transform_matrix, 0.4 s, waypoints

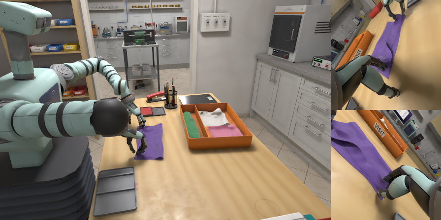R 398 -47 936, 0 0 -100, 100 1 0, 13, tips 13 26 105, 18 52 106, 3 52 105. L 391 200 925, -5 4 -100, -76 64 6, 63, tips 12 -1 104, 18 -77 105, 4 -77 105. Base. Camera 432 -791 1448, 11 90 -41, 99 -13 -3
right matrix: -0.012 1.000 0.000 0.398 1.000 0.012 0.001 -0.047 0.001 0.000 -1.000 0.936; gripper: 0.013; thumb: 0.013 0.026 0.105; index: 0.018 0.052 0.106; middle: 0.003 0.052 0.105
left matrix: -0.644 -0.764 -0.046 0.391 -0.765 0.642 0.043 0.200 -0.003 0.062 -0.998 0.925; gripper: 0.063; thumb: 0.012 -0.001 0.104; index: 0.018 -0.077 0.105; middle: 0.004 -0.077 0.105
base: 0.000 0.000 0.000

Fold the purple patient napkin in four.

right matrix: 0.000 1.000 0.003 0.399 1.000 0.000 0.001 -0.047 0.001 0.003 -1.000 0.937; gripper: 0.002; thumb: 0.013 0.034 0.102; index: 0.018 0.044 0.104; middle: 0.004 0.048 0.104
left matrix: -0.643 -0.764 -0.051 0.391 -0.766 0.641 0.046 0.201 -0.002 0.069 -0.998 0.924; thumb: 0.012 -0.002 0.104; middle: 0.004 -0.078 0.105
